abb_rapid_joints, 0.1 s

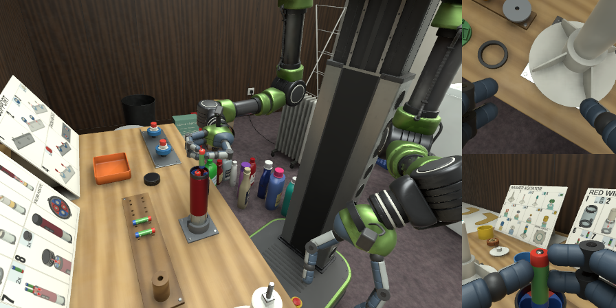R joints 7 -17 108 87 -77 -3, 504 -82 236, 87 50 0, 50 -86 9, 9, tips 0 -12 128, 12 15 130, -12 12 130. L joints 22 -7 118 46 -90 74, 511 290 170, 52 8 -85, 16 -99 0, 69, tips 0 44 146, 12 -43 147, -12 -43 147. Torso joints 666. Base. Camera 826 335 573, -61 -60 -52, -74 67 8
T_ROB_R: MoveAbsJ [7.4,-17.4,107.6,86.7,-77.1,-3.0], vmax, fine, tool0;
T_ROB_R: g_MoveTo 8.7;
T_ROB_R: Set_thumb [0.0,-12.3,127.7];
T_ROB_R: Set_index [11.5,14.8,129.7];
T_ROB_R: Set_middle [-11.5,12.3,130.4];
T_ROB_L: MoveAbsJ [21.7,-7.0,118.2,45.7,-89.9,74.4], vmax, fine, tool0;
T_ROB_L: g_MoveTo 69.5;
T_ROB_L: Set_thumb [0.0,44.0,145.7];
T_ROB_L: Set_index [11.5,-42.6,146.7];
T_ROB_L: Set_middle [-11.5,-42.6,146.7];
Set_torso [666.1];
Set_base [0.0,0.0,0.0];

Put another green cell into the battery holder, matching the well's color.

T_ROB_R: MoveAbsJ [7.3,-17.2,106.3,86.9,-77.0,-4.1], vmax, fine, tool0;
T_ROB_R: g_MoveTo 0.0;
T_ROB_R: Set_thumb [0.0,-6.9,124.8];
T_ROB_R: Set_index [11.5,11.5,127.6];
T_ROB_R: Set_middle [-11.5,5.6,127.4];
T_ROB_L: g_MoveTo 70.0;
T_ROB_L: Set_thumb [0.0,44.3,145.7];
T_ROB_L: Set_index [11.5,-42.9,146.7];
T_ROB_L: Set_middle [-11.5,-42.9,146.7];
